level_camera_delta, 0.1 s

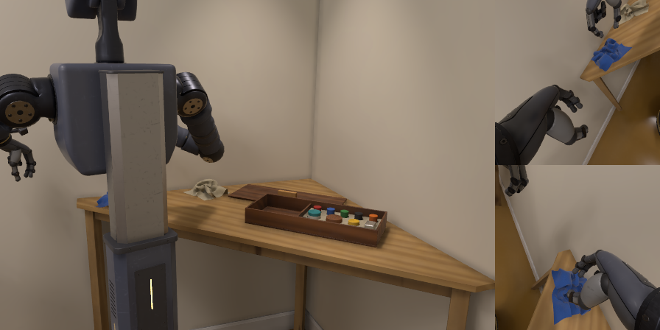R -496 377 1543, 0 100 0, -81 0 59, 34, tips 15 23 124, 23 71 125, 6 72 125, -10 40 66, -22 39 60. L -737 379 1381, 0 100 0, -19 0 -98, 34, tips 15 -22 124, 24 -72 125, 6 -72 125, -10 -40 66, -21 -39 60. Base. Camera 550, 0 24 97, 100 -1 0

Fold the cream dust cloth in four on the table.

R500500500t500500500i500500500m500500499r500500500l500500499 L501500500500500500501t500500500i500500500m500500500r500500500l500499499 B500500429
